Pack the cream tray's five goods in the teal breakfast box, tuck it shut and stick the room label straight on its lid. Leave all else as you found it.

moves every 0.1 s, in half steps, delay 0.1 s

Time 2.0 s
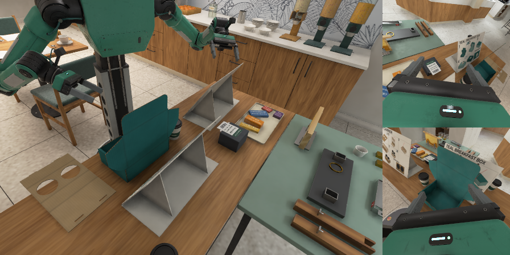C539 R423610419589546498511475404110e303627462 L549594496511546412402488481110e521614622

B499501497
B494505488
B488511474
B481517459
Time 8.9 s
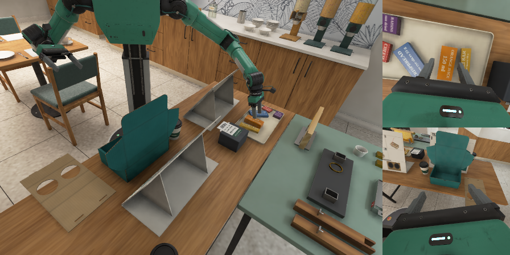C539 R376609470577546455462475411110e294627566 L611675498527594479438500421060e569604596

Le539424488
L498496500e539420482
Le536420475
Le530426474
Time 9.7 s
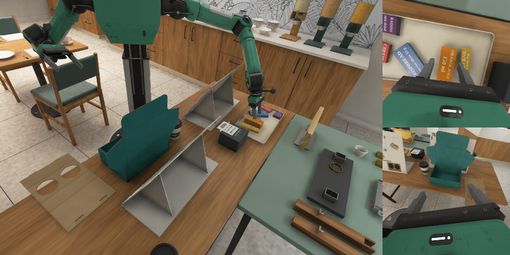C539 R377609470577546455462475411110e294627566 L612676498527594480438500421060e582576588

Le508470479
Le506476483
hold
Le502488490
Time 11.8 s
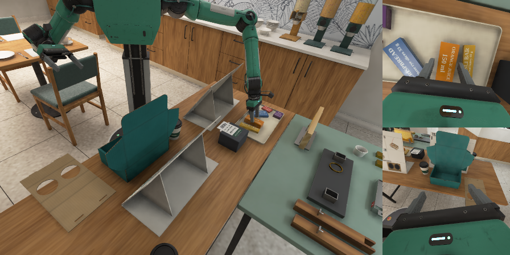C539 R377609470577546455462475411110e294627566 L610683499524595480438499421060e585568578

L500516500
L500506502
hold
hold
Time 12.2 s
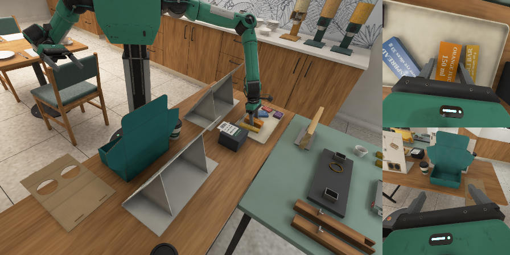C539 R377609470577546455462475411110e294627566 L610688498524595480438499421060e584572576

hold
L500498502500500500483
hold
hold
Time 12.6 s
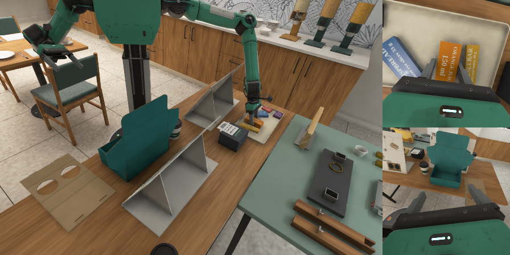C539 R377609470577546455462475411110e294627566 L610688498524595480438499421047e584572576

L498498502
hold
L498498502500500500495
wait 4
L496498501
L496496501
hold
hold
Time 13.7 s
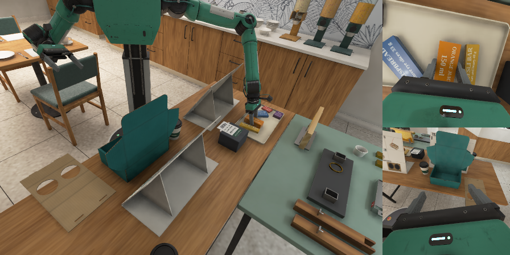C539 R377609470577546455462475411110e294627566 L610688498524595481438499421047e584572576

L495468503
L491436504
L483408494
L469394481
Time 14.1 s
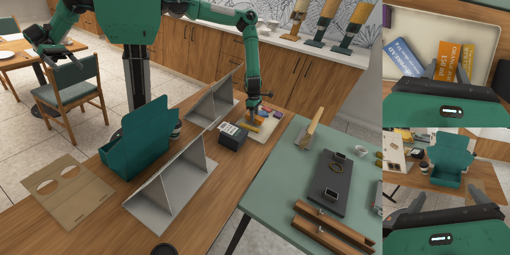C539 R377609470577546455462475411110e294627566 L609679499524595481438499421047e585567578

L457388462500498498500
L447388450
L438392444498498500500
L434394445
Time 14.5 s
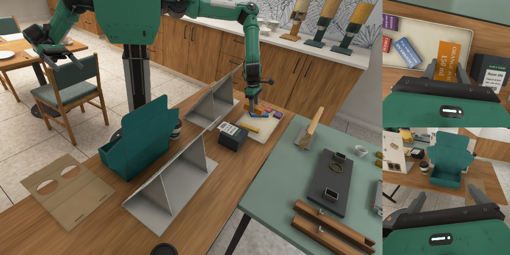C539 R377609470577546455462475411110e294627566 L599657490525595481439500421047e585559582

L427398448498498500500
L420402451498496500500
L414406453
L409410457498498498500
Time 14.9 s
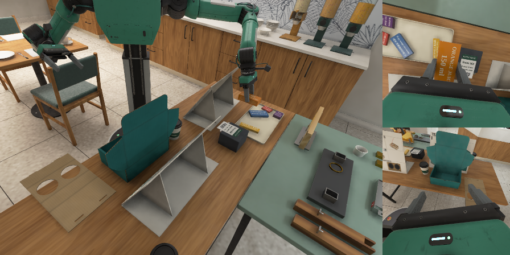C539 R377609470577546455462475411110e294627566 L584636479525595480441499419047e585559580

L402416461498498498500
L397422466
L390428471500498500500e493542427
L384436476500498500500
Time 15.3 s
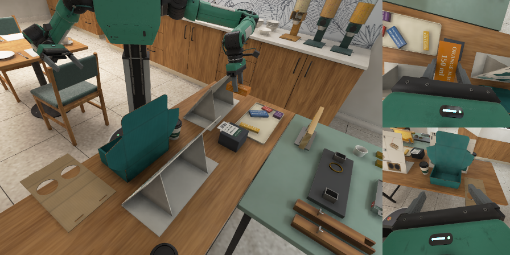C539 R377609470577546455462475411110e294627566 L563619471527594480442499419047e585567570

L380444479498498498500
L375454484
L370464487500498500500e468528389
L368476489e465496384
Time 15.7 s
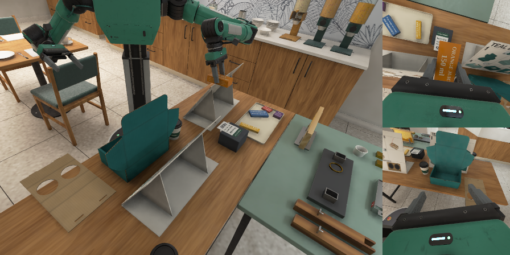C539 R377609470577546455462475411110e294627566 L538608467528594479443499418047e581576551

L368486489e463468384
L365498490500500500500e457460385
L368512489500500500500e446456385
L368526485e436448385
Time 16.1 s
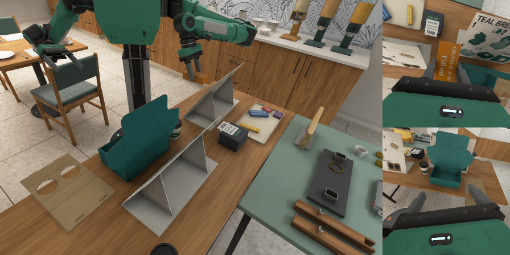C539 R377609470577546455462475411110e294627566 L510606464529594480443500418047e573572527

L374538478e427442389
L381548471e421454398
L389558463502502502500e411494408
L397568454
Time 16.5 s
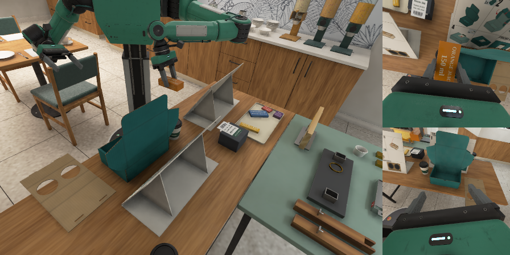C539 R377610470577546455462475411110e294627567 L484615459530593480443501418047e558562503

L407576446
L417578438499504504500
L425580429
L432582423499502504500
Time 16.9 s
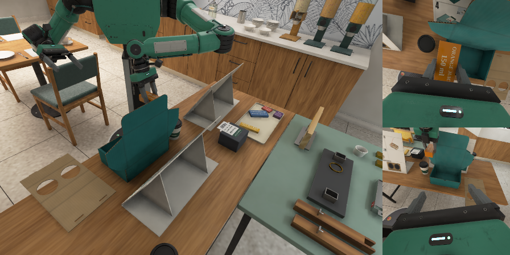C539 R377610470577546455462475411110e294627566 L465631446528594481442501419047e539569489

L439584418501502504500
L444584415501504504500
L450582414499504504500
L456576415
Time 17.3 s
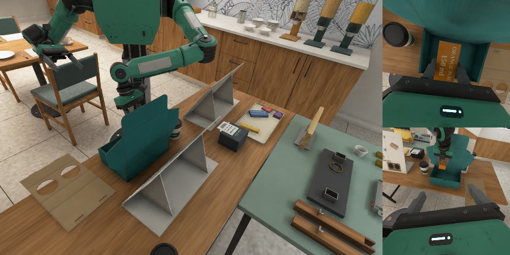C539 R376610470577546455462475411110e294627567 L452649429527595482441501419047e521579482

L468562430499502504500
L478546450
L491524474
L500508492
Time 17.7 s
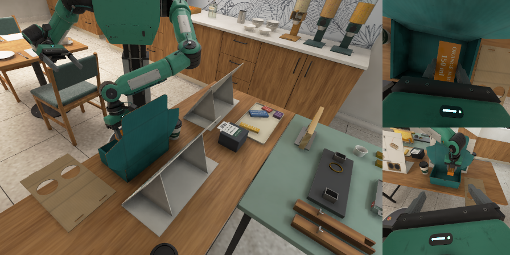C539 R376610470577546455462475411110e294627567 L445661415525595482440500420047e505585479

hold
hold
hold
hold
hold
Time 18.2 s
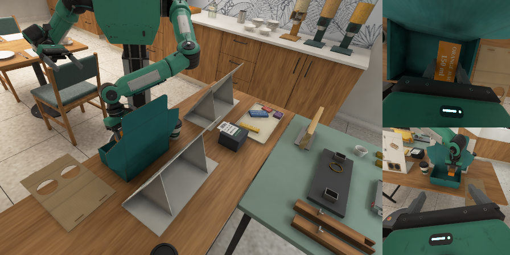C539 R377610470577546455462475411110e294627567 L445661415525595481440500420047e504586479

hold
L505498505
hold
L505498503
hold
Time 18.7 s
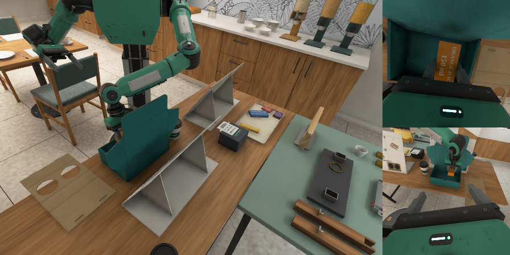C539 R377610470577546455462475411110e294627567 L445662415525595481440500420047e505586479

hold
L504518501
L507542497500502500500
L511562496
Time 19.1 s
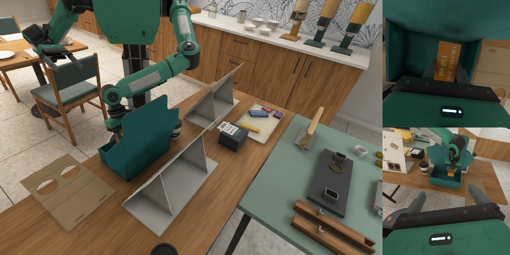C539 R376609470577546455462475411110e294627567 L446665415525595481440500420047e505587479

L511568496
L508572500
L504568501
L502554502
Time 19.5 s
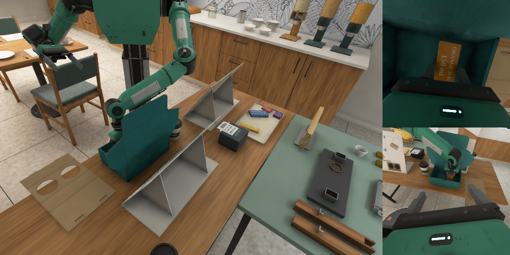C539 R377610470577546455462475411110e294627567 L448680413525595481439500420047e501594481

L502536502
L502516502
L501506504500500500513
L502500502
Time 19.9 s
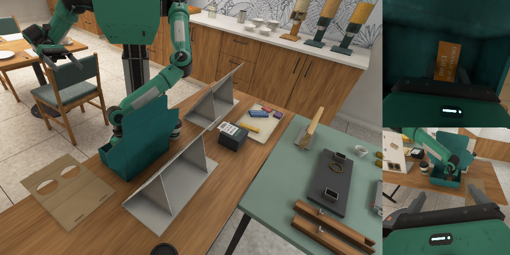C539 R376610470577546455462475411110e294627567 L447687414524595481439500421047e497598483

hold
hold
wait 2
L499470504
L495438505e519466488
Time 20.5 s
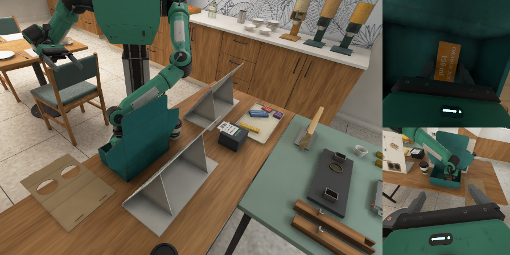C539 R377610470577546455462475411110e294627567 L447687413525595481439500421060e497599483

L494414507e526450483
L497408514498500500500e531452486
L514410531498498498500
L534420554499494496503
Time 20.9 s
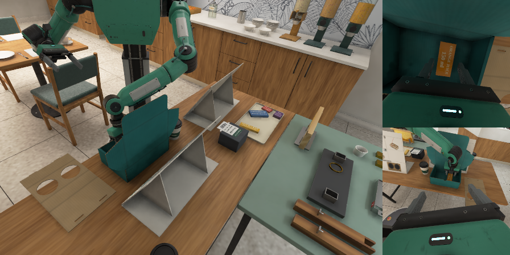C539 R376609470577546455462475411110e294627567 L446672415525595480439499421060e503590480

L554424573497492495500
L566424583497490495505
L576426587499490496500
L578428586499492496500
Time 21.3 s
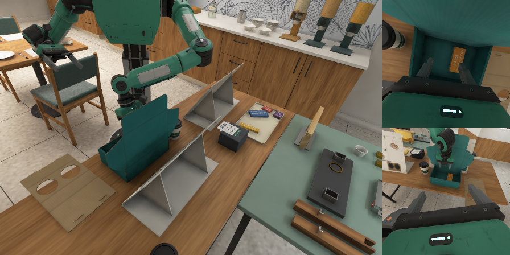C539 R377610470577546455462475411110e294627567 L456655428528594479443499418065e521582482

L582430585501492494500
L585430581501492496504
L588430578501490496500e589460551
L592430576500490498500e584454556
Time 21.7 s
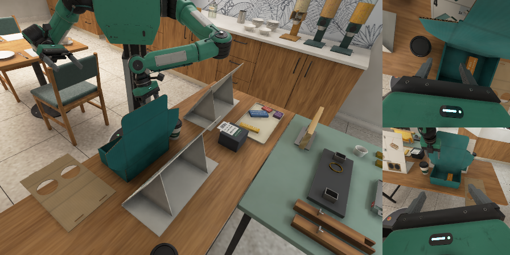C539 R376610470577546455462475411110e294627567 L472640445532593480448500415069e540574491

L597432573502490498500
L600436568502492498505
L605438563504492499500
L608442559504490501500
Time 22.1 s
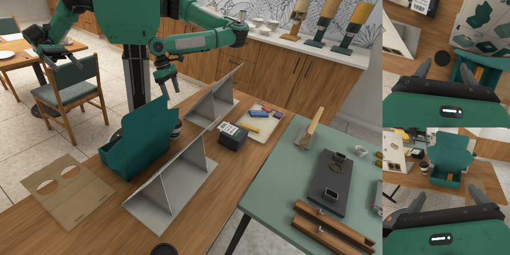C539 R377609470577546455462475411110e294627566 L492626460534592482453500412074e559566505

L613448554504488503500
L616454549504488503505e569470619
L621466546504488503500e562472625
Re499500496 L624478542503488505500e551482629
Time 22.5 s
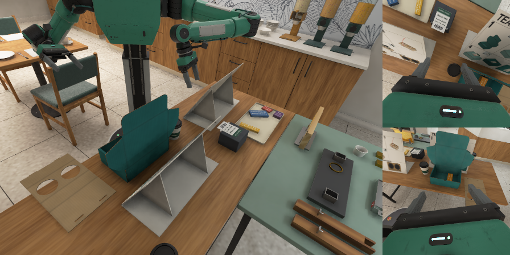C539 R377609470577546455462475411110e294627567 L515615471534593486460501409079e576559529

L626494541503488505500e540494631
L627506539501488504500e528492622
L622526540501486504500
L618538541501486506500
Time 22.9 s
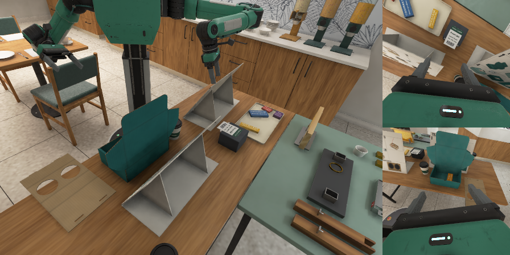C539 R377609470577546455462475411110e294627566 L542614479531595491467502405079e584556556

L611552544501486504500
L607560545501486504500
L600566547501486504500
L597570553499486504500
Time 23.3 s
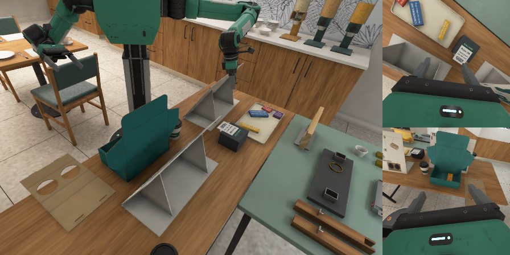C539 R377609470577546455462475411110e294627566 L566624488528596495477501403079e586557576

L591576556500486502500
L588578557500486502500
L584580556498486502500
L583580560498486500500
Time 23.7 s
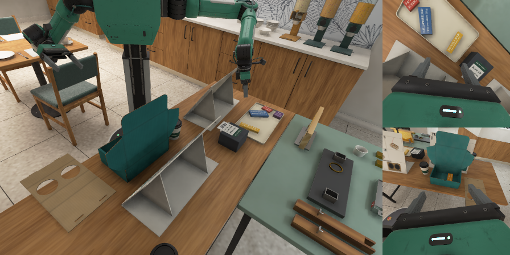C539 R377609470577546455462475411110e294627566 L586640499525597498488501401079e585555587

L579582561500488500500
L577582563500488500500
L575580563498488500500
L571576562498488500500
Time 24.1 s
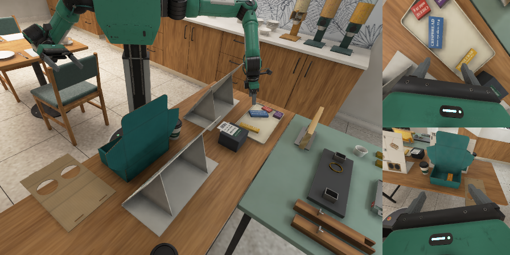C539 R377609470577546455462475411110e294627566 L604659511524597500497501400079e584555590

L557562551498490500500
L542544535500492500500
L521522519
hold
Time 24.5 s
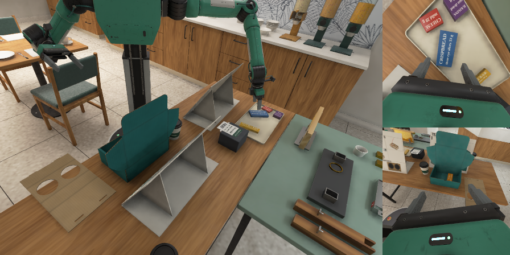C539 R377609470577546455462475411110e294627566 L616673522524597501505500400079e584556588

L497496504
hold
hold
hold
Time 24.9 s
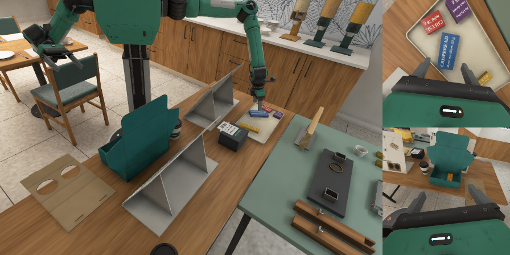C539 R377609470577546455462475411110e294627566 L617673523524597501505500400079e584556587

hold
hold
L496496499
L494496499
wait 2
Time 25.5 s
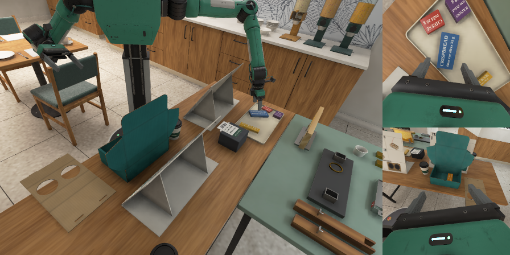C539 R377609470577546455462475411110e294627566 L617673522524597501505500400079e584556587

hold
L510518502500500500495
L520538502500500500491
L524550501
L522550501
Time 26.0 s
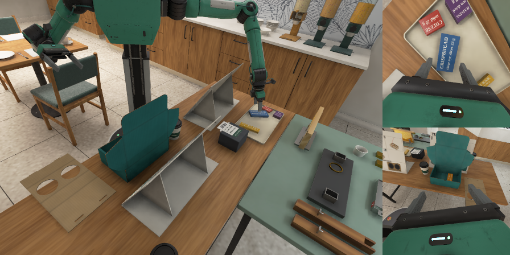C539 R377609470577546455462475411110e294627566 L619677523524597501506500400070e585558584

L514544501
L508532502
L504516501e503506478
L500504502
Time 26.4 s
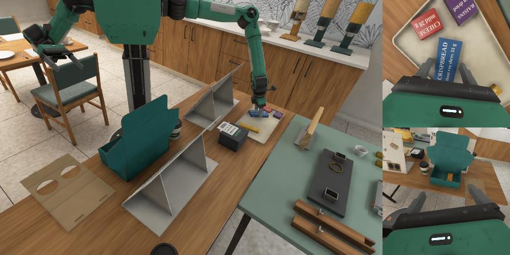C539 R377609470577546455462475411110e294627566 L623687522524597501506500400070e585563577

L498498500
hold
hold
L498496502498500500480
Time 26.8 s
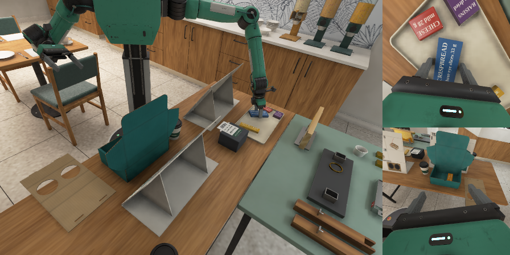C539 R377609470577546455462475411110e294627566 L623688522524597501506500400070e585563576

hold
L500498502500500500500
hold
hold
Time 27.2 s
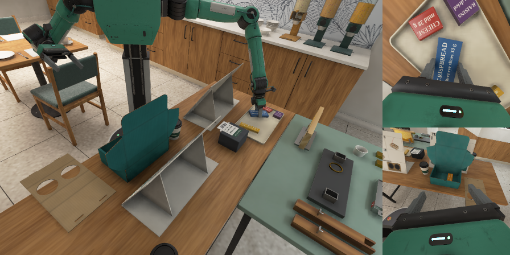C539 R377609470577546455462475411110e294627566 L623688522524597501506500400055e585563576

L498498502
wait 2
L494468501
L488438498
L482412486500504500500
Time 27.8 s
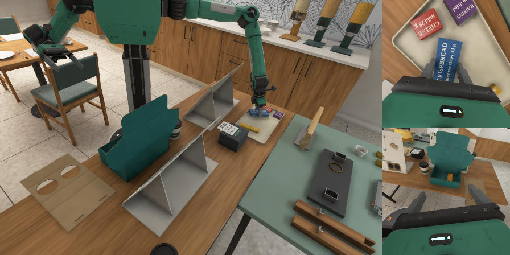C539 R377609470577546455462475411110e294627566 L622684522524597501506500400054e585562577

L475400472500508500500
L466390456500510500500
L456388446500510500500
L445388442500510500500
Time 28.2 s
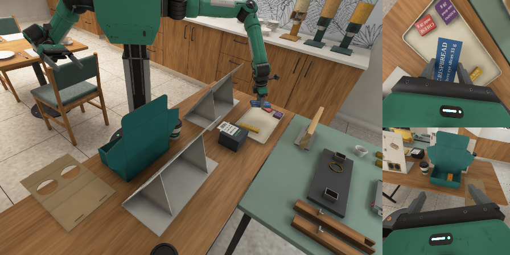C539 R377609470577546455462475411110e294627566 L617663515524597499500499400054e584556588

L434390443500510500500
L427394448500512500500
L419398448500512500500
L410404451500512502500
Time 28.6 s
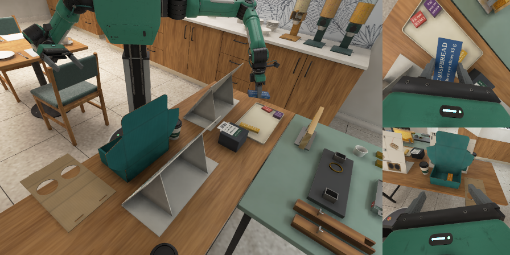C539 R377609470577546455462475411110e294627566 L603641504525597497491499400054e584554592

L404410451502512502500
L397418454502512500500
L391424457500512500500
L385430462500512500500
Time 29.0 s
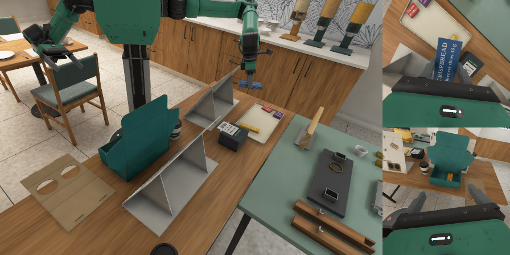C539 R377609470577546455462475411110e294627566 L583623494524597496483500402054e584555588

L381438465500512500500
L377446464500512500500
Re502500498 L374454466500512502500e502496413
L370464467500512502500
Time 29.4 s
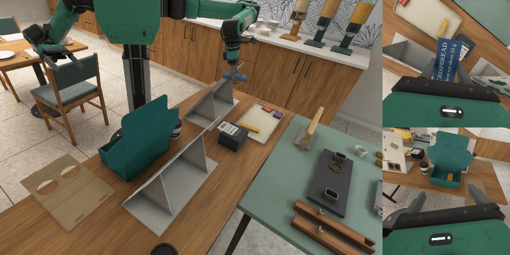C539 R377609470577546455462475411110e294627566 L558610486524597493474500403054e586556576

L368470468500512500500
L365484470500512500500
L366492468500512500500
L366504468500512502500e464500370
